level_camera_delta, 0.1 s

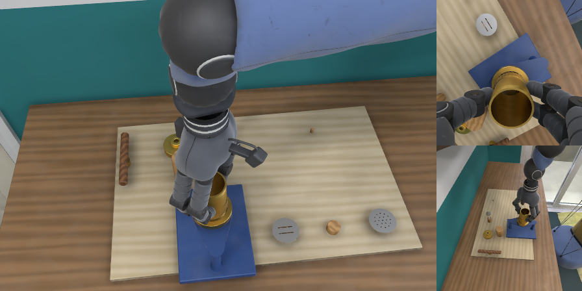R -20 599 346, 1 100 0, -50 0 -87, 42, tips 0 -32 177, 15 33 178, -15 32 177. Camera 1551, -1 81 59, 100 1 0

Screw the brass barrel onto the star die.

R499500499501545499485t500513497i500488497m500489498
